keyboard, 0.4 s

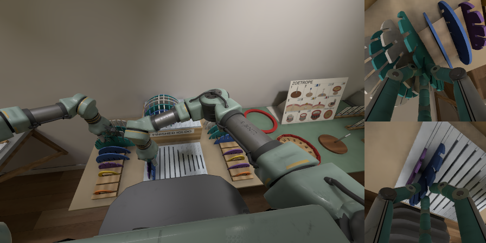R -147 580 253, 3 100 -1, 99 -3 11, 18, tips 0 -17 146, 14 8 146, -15 8 146. L -399 564 371, 0 100 1, 12 1 -99, 0, tips 0 9 145, 5 -5 144, -5 -5 144. Base. Camera 683, 0 76 66, 100 0 0

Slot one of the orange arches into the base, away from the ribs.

R> d51 r35 s1 q6 j1 L> d12 r89 s10 q8 z38
